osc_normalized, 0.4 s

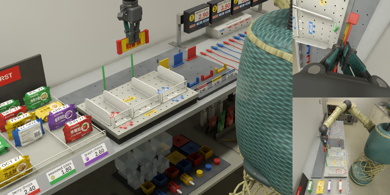R 773 17 188, 0 0 -100, 100 -4 0, 3. Camera -571 1155 975, 64 -57 -52, -68 -73 -4

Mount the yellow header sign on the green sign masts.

[-0.139, 0.587, 0.107, 0.000, 0.000, 0.000, 1.00]
